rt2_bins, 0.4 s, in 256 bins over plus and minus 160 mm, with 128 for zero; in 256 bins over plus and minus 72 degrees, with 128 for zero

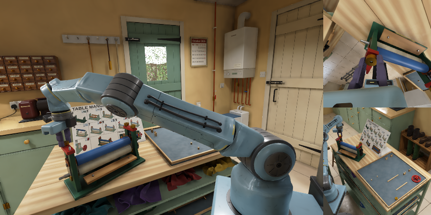R 728 110 1056, 0 0 -100, 28 -96 0, 24. Base. Camera 144 460 1291, 41 -89 -21, -91 -41 -6

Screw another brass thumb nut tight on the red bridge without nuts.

0 128 128 128 128 128 128 116 128 128 128
